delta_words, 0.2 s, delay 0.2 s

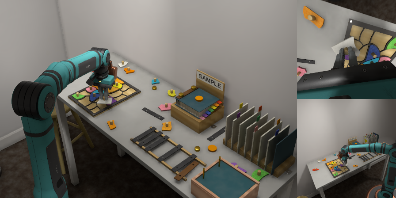R -259 1134 1614, 0 100 0, -93 0 36, 13. Base. Camera 1212, -2 58 81, 100 4 0

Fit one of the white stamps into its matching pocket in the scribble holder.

R left 92 down 5 away 54 cw 37 close 12 B500500500
